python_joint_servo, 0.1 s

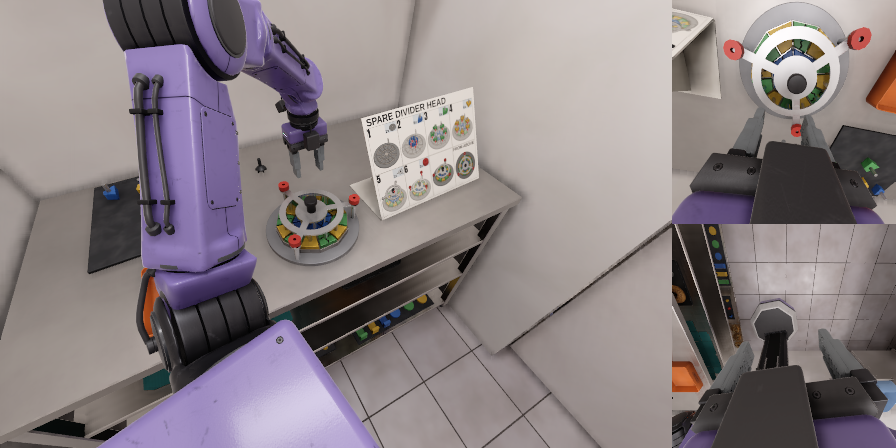R joints 151 45 66 107 -3 -123 99, 388 -171 385, 0 0 -100, 0 -100 0, 94. L joints 161 25 -37 94 10 -66 -119, 405 569 193, 0 0 -100, -99 15 0, 53. Torso joints 734. Base. Head 52 48. Camera 99 62 628, 41 53 -74, 79 -62 0
right.servo_j([2.630, 0.787, 1.145, 1.871, -0.044, -2.148, 1.732])
right.gripper.move(0.094)
left.servo_j([2.806, 0.433, -0.644, 1.635, 0.176, -1.152, -2.079])
left.gripper.move(0.053)
torso.move(0.734)
base.move(0.000, 0.000, 0.000)
head.move(0.906, 0.838)

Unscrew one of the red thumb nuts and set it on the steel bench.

right.servo_j([2.629, 0.785, 1.145, 1.871, -0.044, -2.148, 1.732])
left.servo_j([2.778, 0.589, -0.701, 1.517, 0.112, -1.141, -2.236])
left.gripper.move(0.050)
